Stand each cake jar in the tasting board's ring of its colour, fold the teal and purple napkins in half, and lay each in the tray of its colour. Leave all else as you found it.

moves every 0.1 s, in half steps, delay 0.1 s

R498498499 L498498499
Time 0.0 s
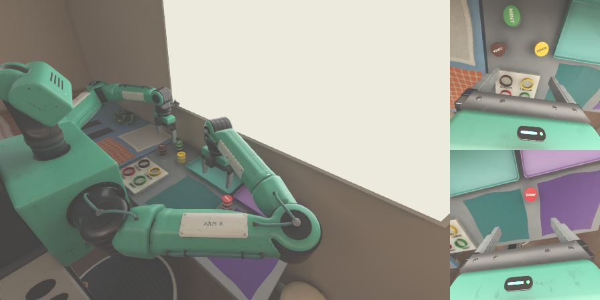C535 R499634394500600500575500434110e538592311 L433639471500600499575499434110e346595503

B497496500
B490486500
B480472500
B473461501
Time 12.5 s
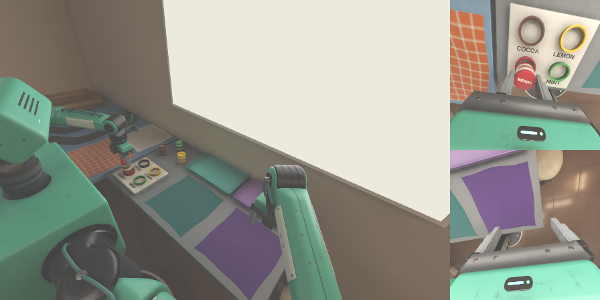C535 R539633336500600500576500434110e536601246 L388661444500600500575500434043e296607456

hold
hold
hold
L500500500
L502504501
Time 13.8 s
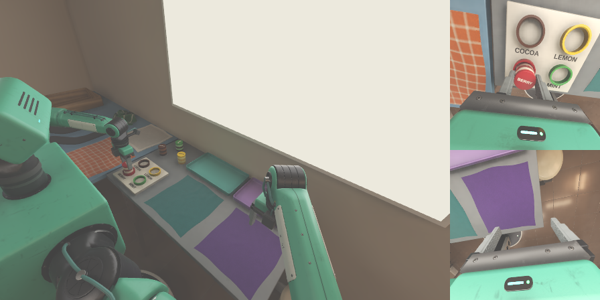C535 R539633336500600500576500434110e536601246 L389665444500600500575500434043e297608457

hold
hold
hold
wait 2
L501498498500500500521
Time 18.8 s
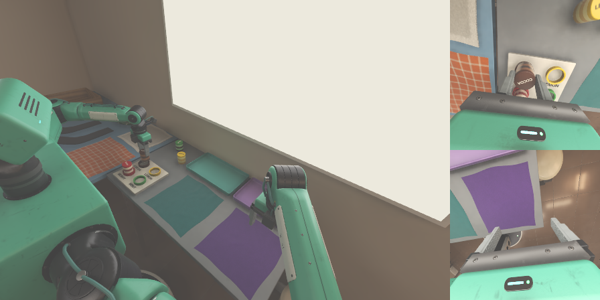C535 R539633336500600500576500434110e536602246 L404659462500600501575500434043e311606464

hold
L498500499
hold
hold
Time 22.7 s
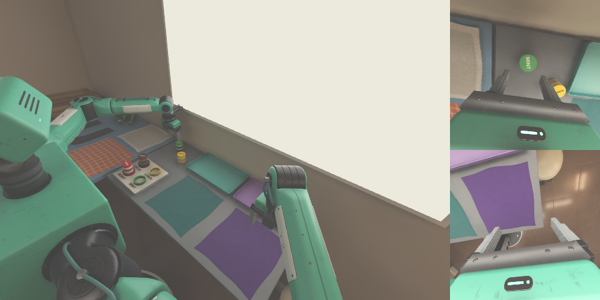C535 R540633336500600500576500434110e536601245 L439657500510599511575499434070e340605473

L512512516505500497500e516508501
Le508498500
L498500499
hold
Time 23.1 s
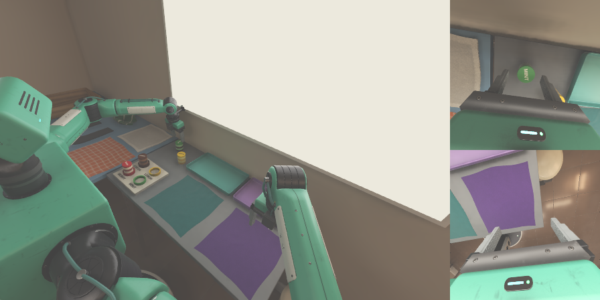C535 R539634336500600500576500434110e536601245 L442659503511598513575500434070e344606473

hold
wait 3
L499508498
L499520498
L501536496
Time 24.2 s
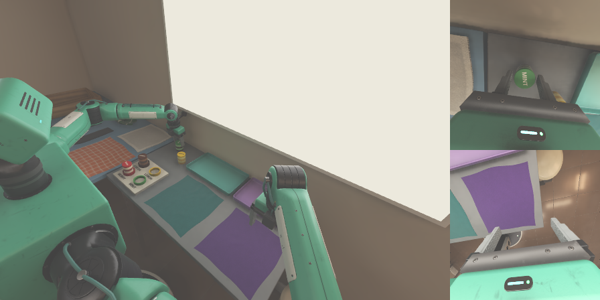C535 R539633336500600500576500434110e536602246 L442668503512598513575500434043e345610473

L499514498498500499494
hold
hold
hold
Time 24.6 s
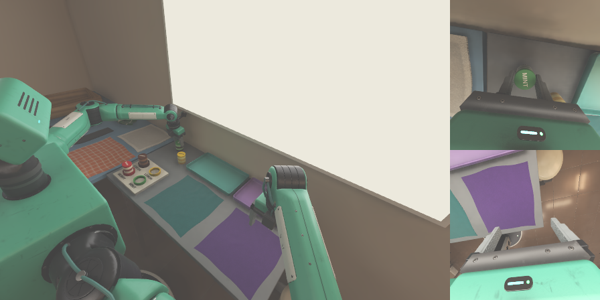C535 R539633335500600500576500434110e536602246 L442668503512598514575500434043e345610473

hold
L497496495499502502500
L493476488499504502500
L483450461500512500500
L469434430500522500500
L454444403498532499500e444476491
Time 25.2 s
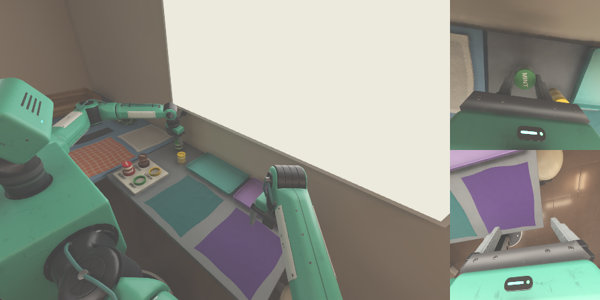C535 R540634336500600500576500434110e536602246 L441664500512598513573500431043e342609473

L446470388498538499500e436488489
L445488379498540499500e435498487
L444496376498542501500e440498486
L443498378498542501500e446502486
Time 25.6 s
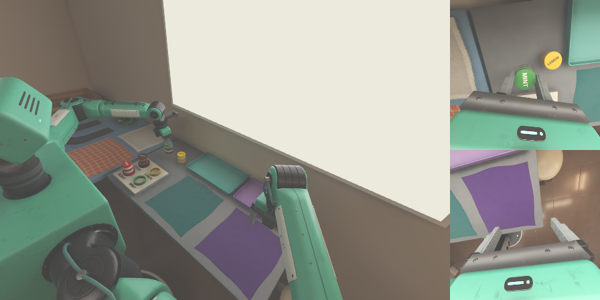C535 R539633336500600500576500434110e536601245 L431657477515598510553500415043e329606471

L445496379500540500500e450500485
L444498376500540500500e458498485
L444500376498542501500
L446504381498540501500
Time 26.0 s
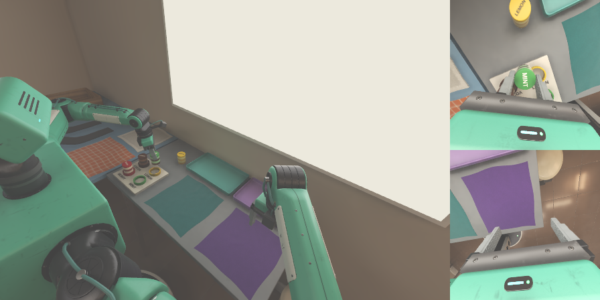C535 R539633336500600500576500434110e536601246 L419657452517598505526501403043e318606467

L451508393498536499500
L463514422498526499500
L477516453499516502500
L488512478499508502500
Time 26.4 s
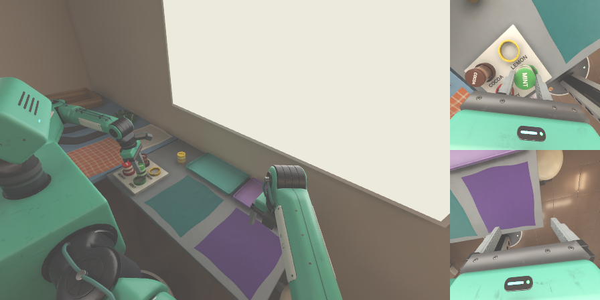C535 R539633336500600500576500434110e536601246 L409659430518598500500500400043e313607465

hold
hold
hold
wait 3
L498502499
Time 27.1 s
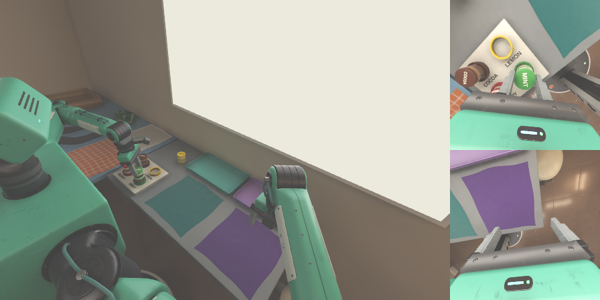C535 R539633336500600500576500434110e536601246 L408660428517599499498500400043e313608465

L496506501
L496508501
L496508501
L498510499
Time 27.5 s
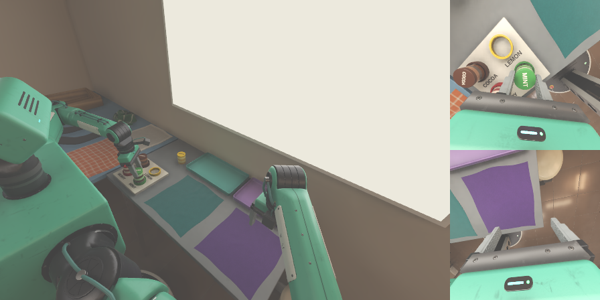C535 R539633336500600500576500434110e536601246 L407662429517599499498500400043e312608465

L499510498
L499510498
L498510499
L498510499
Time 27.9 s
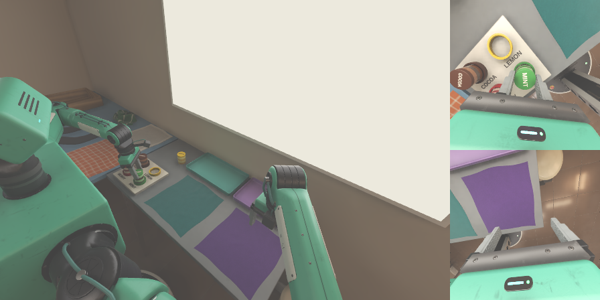C535 R540633336500600500576500434110e536601246 L408664428517599499498500400043e312609465

L498508499
L498498499
hold
hold
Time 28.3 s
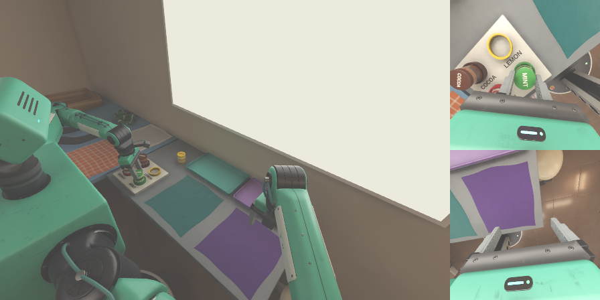C535 R540634336500600500576500434110e536601246 L408665429517598499498500400043e312610465

hold
hold
hold
L498498499500500500521
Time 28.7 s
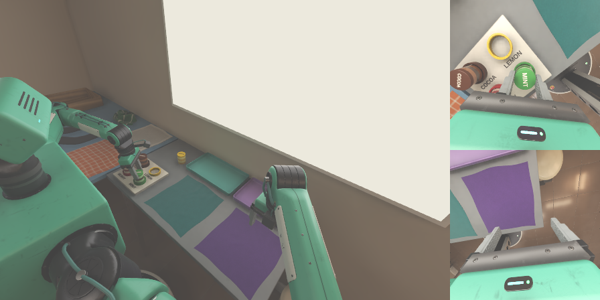C535 R539633336500600500576500434110e536601246 L408665428517599499498500400043e312610465

hold
hold
hold
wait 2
L498484499
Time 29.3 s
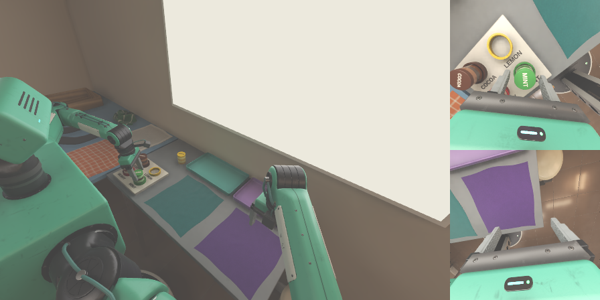C535 R539633336500600500576500434110e536601246 L407665428517599499498500400064e312610465

L500466500
L508440509
L519426520499500502500
L544444547501500504500
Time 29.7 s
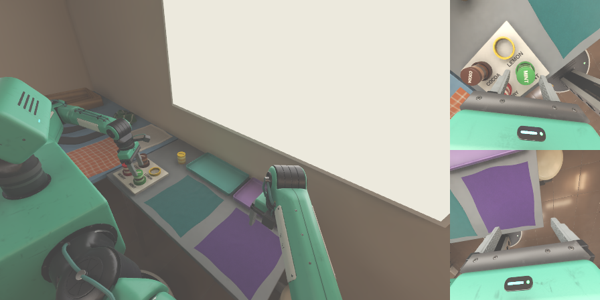C535 R539633336500600500576500434110e536601246 L409654431517599499498500400064e314606466

L566478572500500508503
L578496586501500511500e580494526
L578500586501500511500e581488523
L578500586502500509500
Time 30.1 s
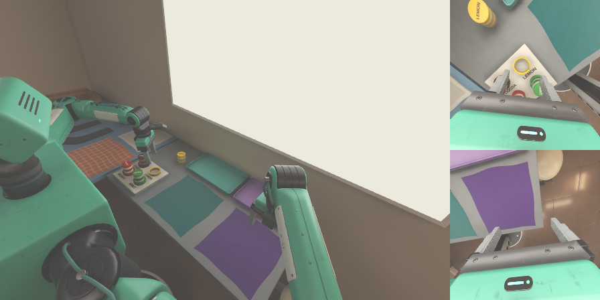C535 R540634336500600500576500434110e536601246 L425651447510600499497499400067e329604471

L578500586502500509500
L578502586502500509500
L578504586502500509503
L569520575502500507500e582502504
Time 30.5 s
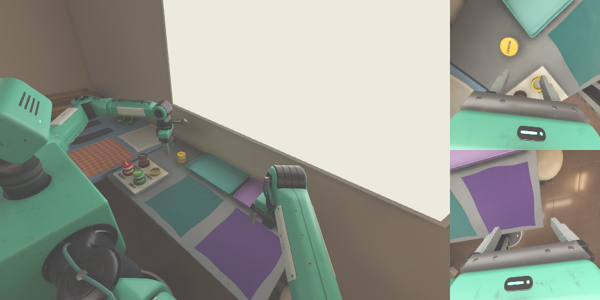C535 R540633336500600500576500434110e536602246 L442651465503600499497499400067e347603473

L553536560503498505500e566508501
L527542533503500503500e540510500
L509538513e515516500
L498522501
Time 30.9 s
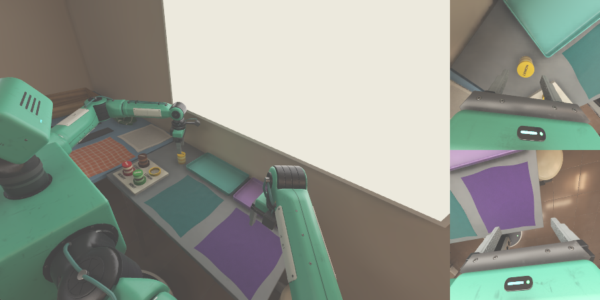C535 R540634336500600500576500434110e536601245 L450658474500600499497499400070e356604473

hold
hold
hold
L498508499
L499520498
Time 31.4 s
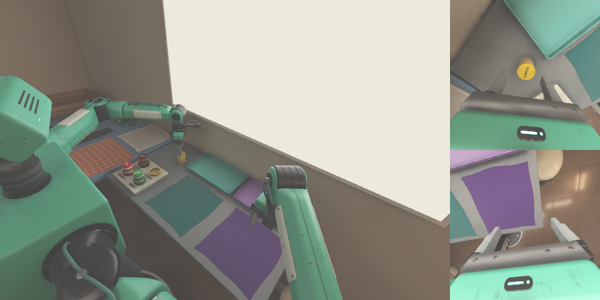C535 R540633336500600500576500434110e536601245 L450660474500600500497500400070e356606473

L497536495
L497544495500500500470
L497538495
L499526496
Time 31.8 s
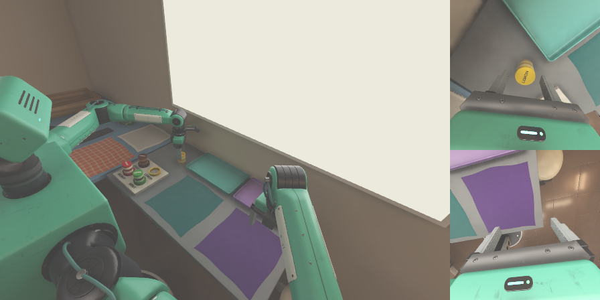C535 R540633336500600500576500434110e536601245 L450666473500600500497500400058e356609473

L499516498500500500494
hold
hold
hold
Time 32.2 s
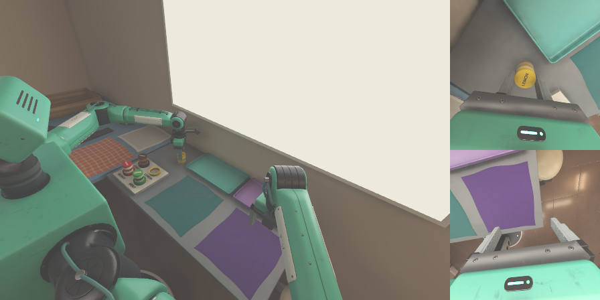C535 R539633335500600500576500434110e536601246 L450668473500600500498500400043e356610473

L495498494
L491478489
L469450470e474476503
Re501500502 L443430445e450466499
L419446423e432478498
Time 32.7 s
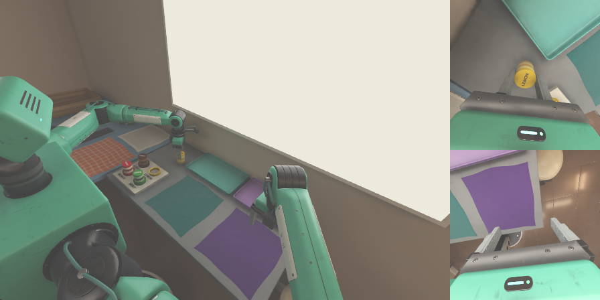C535 R540634336500600500576500434110e536601245 L446662469500600500498500400043e350606473

L409474414e422492495
L406494411498500499500e423496491
L414506418
L437512439
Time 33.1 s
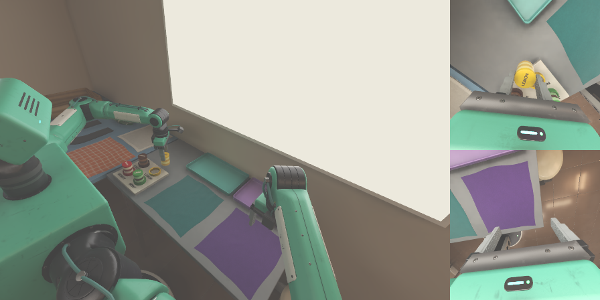C535 R539634335500600500576500434110e536602245 L430657453501600500497500400043e338605472

L461518463
L482514482
hold
L498498499
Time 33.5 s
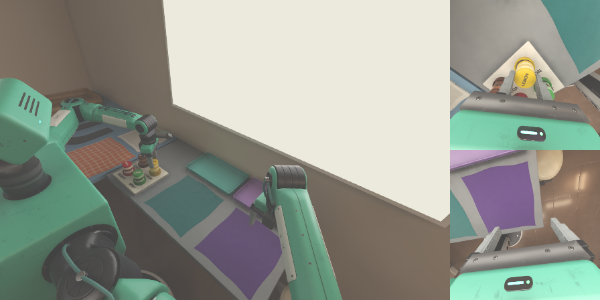C535 R539633336500600500576500434110e536601246 L421661444500600500497500400043e331606471

hold
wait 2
L498500501
L497502503
L495506503
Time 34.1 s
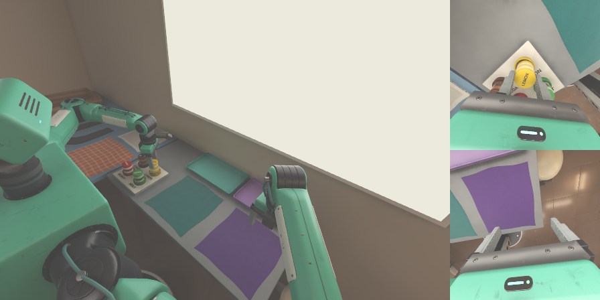C535 R540633336500600500576500434110e536601246 L420661444500600500497500400043e331607471

L496508501
L498510499
L498510499
L498510499
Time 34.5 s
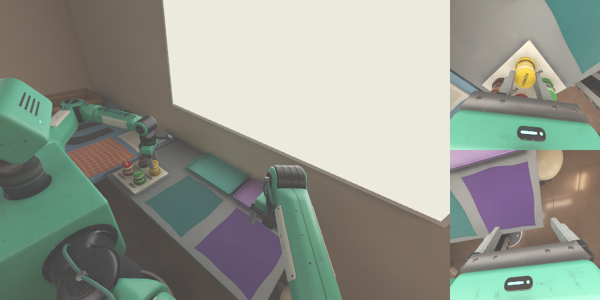C535 R539633336500600500576500434110e536601246 L420663445500600500498500400043e330607471

L498510499
L499510498
L498498499
hold
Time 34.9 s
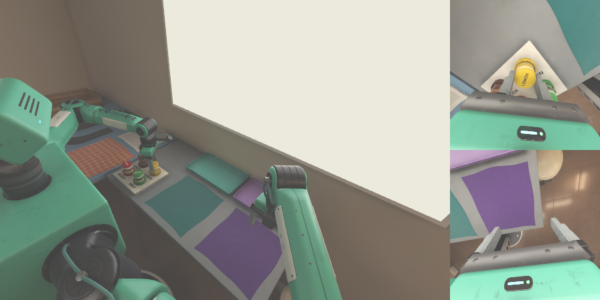C535 R539633335500600500576500434110e536601246 L420664445500600500498500400043e330608471

hold
hold
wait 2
L498498499500500500521
hold
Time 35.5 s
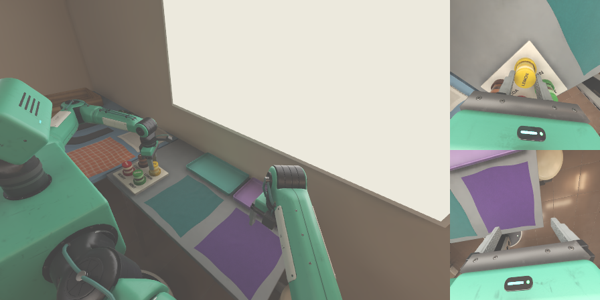C535 R540633336500600500576500434110e536601246 L420664445500600500498500400043e330608471

hold
hold
hold
hold
L499482498
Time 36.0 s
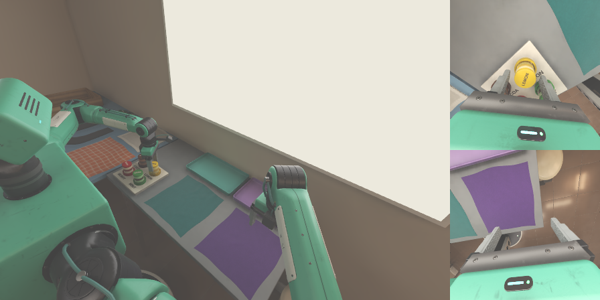C535 R540633336500600500576500434110e536601246 L420664445500600500498500400064e330608471

R496498501500502500496 L501462498
R484502510500510500500 L506438494500504500500
R469508526500524500488 L513426485500510500494
R443518550500544500500 L527448473500520500500
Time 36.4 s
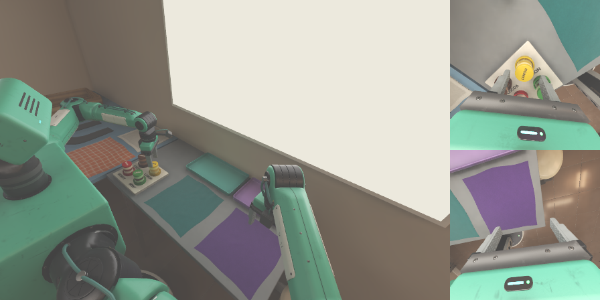C535 R537634338500600500570500428094e537601248 L422653444500600500494500400059e333604471

R423526568500560500489 L538484464500526500496
R412528578500568500500 L544504457500530500500e569494508
R411526580500570500488 L542504456500530500496
R410526577500570500500e525478602 L542502456500530500500
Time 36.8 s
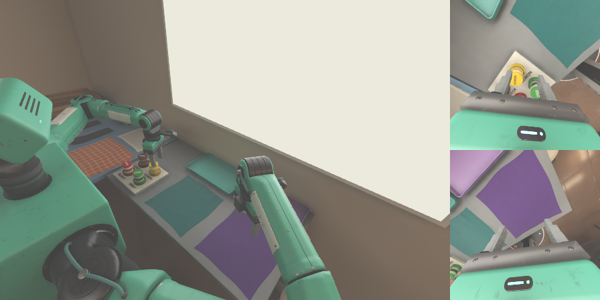C535 R522639352500600499536499407074e542599260 L429651436500600500476500403051e342603473

R410528577502570501489 L542502456500532500496
R412528578502570501500 L542502458500532500500
R412528578501570502489 L542502458501530498496
R410530577499570502500e499488627 L542506456499530498500e562496496
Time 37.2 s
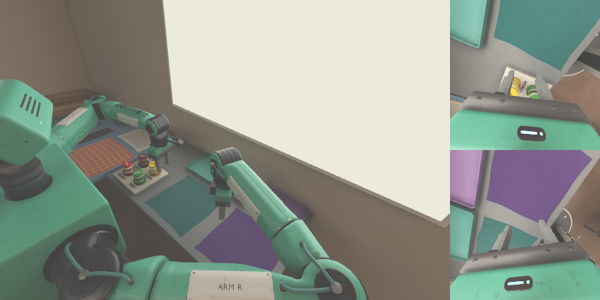C535 R504646369500600500485500401051e546595283 L439652428499600500455500411043e356603473

R412534576500568500491 L542510456498530499497e562500494
R420546570502562501500 L538524464500528500500
R432560559502554501500 L531542468500524500500
R458556535502534501500 L519546479501514498500
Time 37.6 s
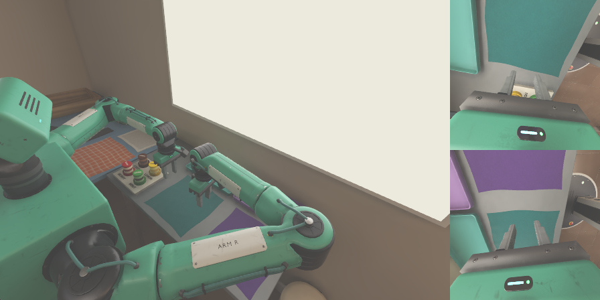C535 R487655384500600500442499418040e545594310 L447656419500600500437500422040e369603472

R481544515 L507538490
R495522503502504501500 L501520496
L499506498500500500500
hold
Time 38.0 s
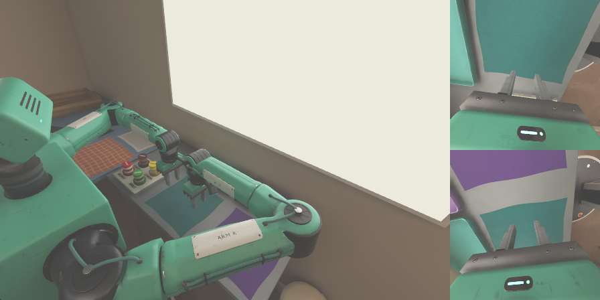C535 R483663388500600500433500426040e543598318 L449663417500600500434500425040e373608471

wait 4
R501500498
hold
hold
hold
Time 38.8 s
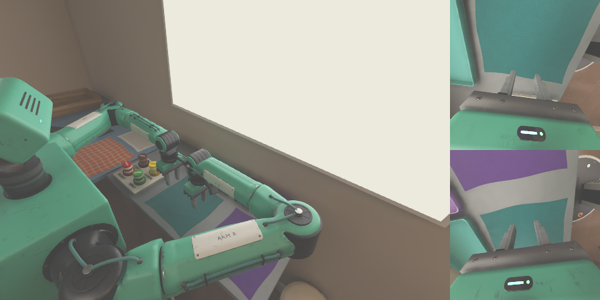C535 R483663388500600500433500425040e543599318 L449663417500600500434500425040e373608471

R498512499500498500500 L496514499500498500500
R499530504500496500500 L494532498500496500500
R498550508500494500500 L492550500500494500500
R498560508500492500500 L492560500500492500500
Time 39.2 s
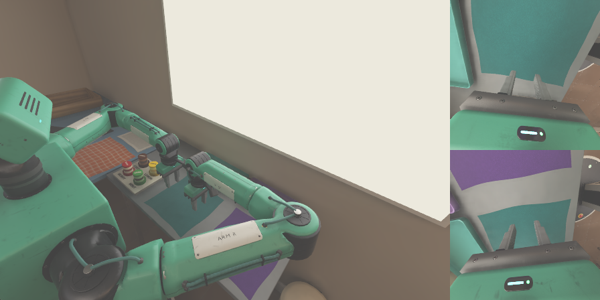C535 R483667388500600500435500424040e543600318 L449668417500600500435500424040e373610471

R498554508500492500500 L492556498500492500500
R498540506500494500500 L494542498
R499520502 L496520499
hold
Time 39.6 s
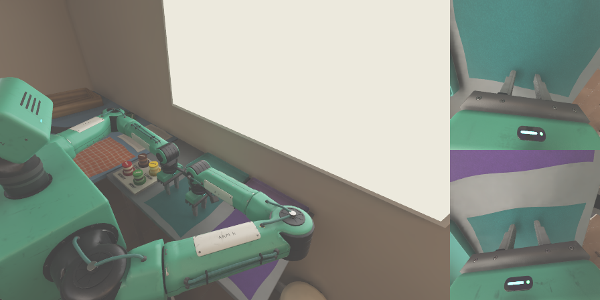C535 R483678390500600500439499421040e543607321 L448679418500600500439500421040e372617471

hold
L501498498500498500500
hold
hold
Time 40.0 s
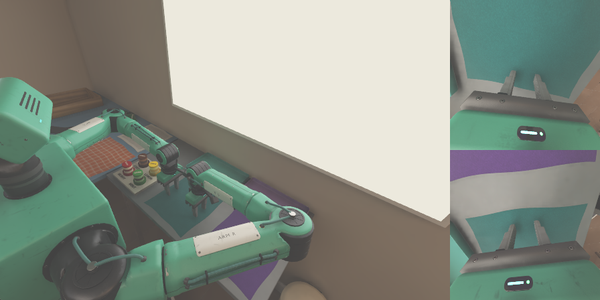C535 R483678390500600500439500421040e543607321 L448679418500600500439500421040e372617471

L498498499
R498502499 L498500499
R498504499 L498504499
R498506499 L499506498
R501506498 L498508499
R501506498
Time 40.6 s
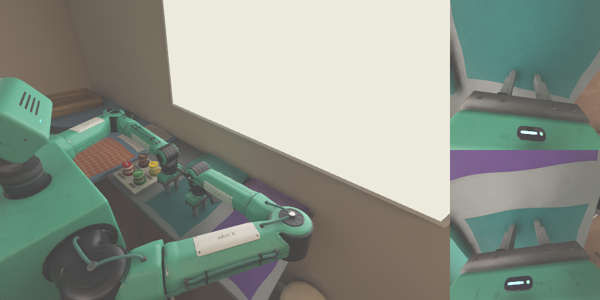C535 R483679390500600500439500421040e543608321 L448679418500600500439500421040e372617471

R499508498 L498506499
hold
R501506498500500500490 L498506499502500501490
hold
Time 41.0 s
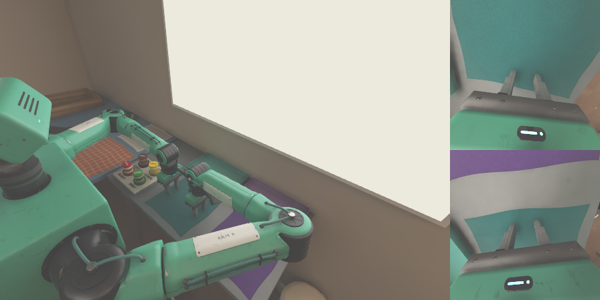C535 R483679390500600500439500421040e543608321 L448679418500600500439500421040e372617471

R499506498498500501496
hold
hold
L499504498
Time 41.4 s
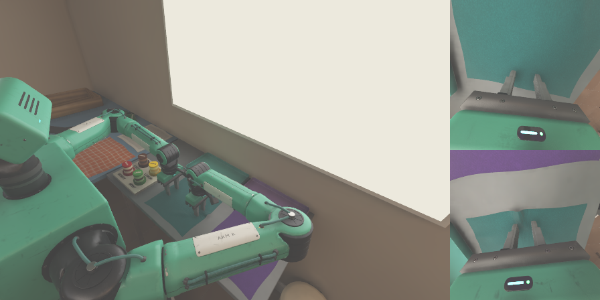C535 R483679390500600500439500421028e543608321 L448679418500600500439500421040e372617471

L500504500501500498497
hold
R499506498499500502490 L500506500500500500490
hold
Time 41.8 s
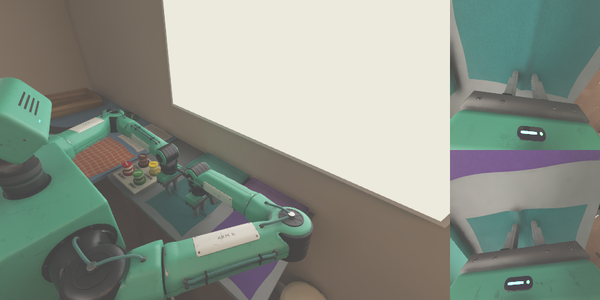C535 R483679390500600500439500421028e543608321 L448679417500600500439500421029e372617471

L500506500502500501497
hold
R497506497498500499491 L498504499501500498491
hold
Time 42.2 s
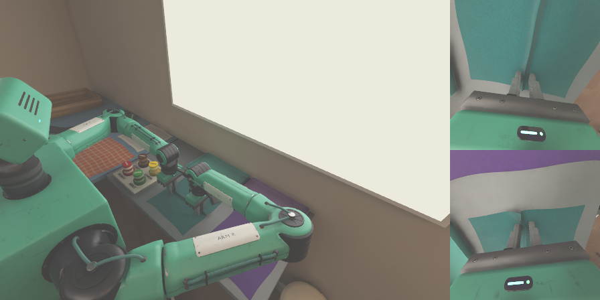C535 R483679390500600501439500421019e543608321 L448679417500600500439500421018e372617471

R497506497499500502497 L499506502
hold
R500498500500500500503 L500498500500500500500
hold
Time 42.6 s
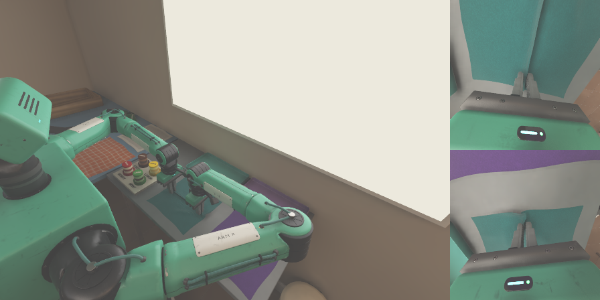C535 R483679390500600501439501421006e543608321 L448679417500600500439500421009e372617471

R498500499
hold
L499500498
R499500498500500500495 L499500498500500500495
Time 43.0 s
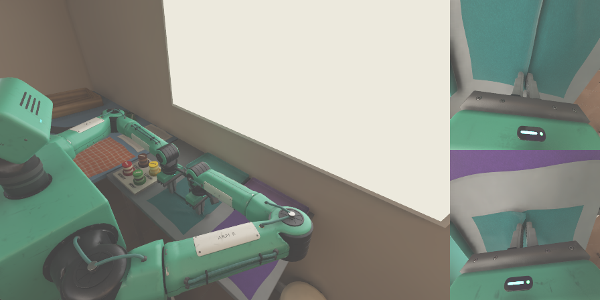C535 R484679391501600500439501421009e543608321 L448679417500600500439500421008e372617471

R499498498 L499498498
R499496498 L498496499
R498494499 L498494499
R498492499 L498492499
